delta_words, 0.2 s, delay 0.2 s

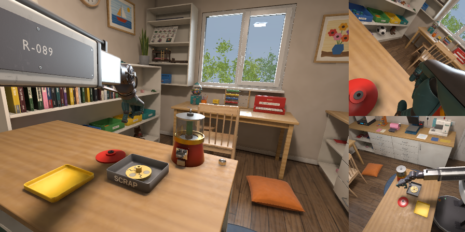R -184 211 738, -5 100 1, 17 0 98, 25, tips 17 17 106, 16 79 105, 6 36 87, -9 31 78, -18 32 70. Base. Camera 380, 1 24 97, 100 -4 0

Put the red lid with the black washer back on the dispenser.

R left 74 down 61 tipright 2t500500500i500500500m499501500r500500499l501500500 B500500500
